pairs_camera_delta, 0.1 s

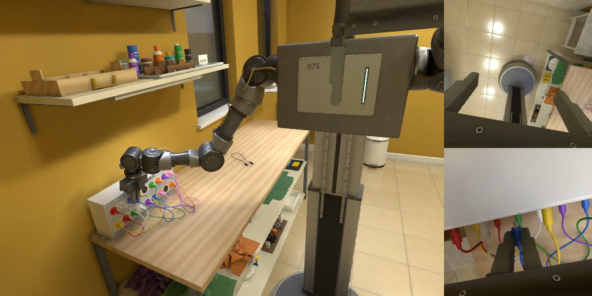R -372 223 1090, -10 88 46, 48 -37 80, 12. L 205 -62 308, 8 92 38, -85 -13 51, 110. Base. Camera 717, -8 -92 -38

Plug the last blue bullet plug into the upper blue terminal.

R: position x=-4 y=+0 z=+2 rotation rx=-0.6 ry=+0.2 rz=-0.4 grip=-12 | L: position x=+0 y=+0 z=+0 | base forward=+0 left=+0 turn_left=+0.0
